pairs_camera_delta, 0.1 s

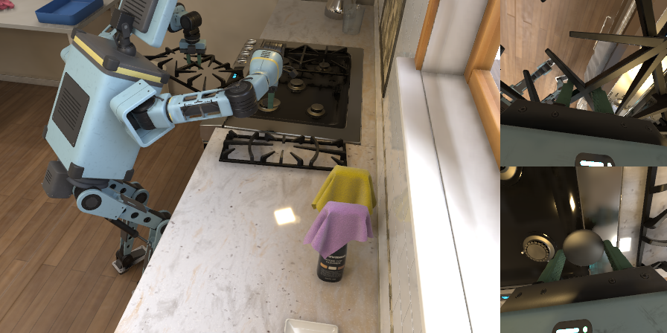R 85 -266 1781, -1 79 62, -11 61 -78, 72. L -252 -454 2009, -1 78 62, 100 4 -4, 33. Base. Camera 997, 1 -78 -62

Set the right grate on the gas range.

R: position x=+0 y=+0 z=-2 rotation rx=+0.2 ry=+0.0 rz=+0.0 grip=-13 | L: position x=+0 y=-7 z=-8 rotation rx=+0.2 ry=+0.0 rz=+0.2 grip=-18 | base forward=-1 left=+9 turn_left=+1.7
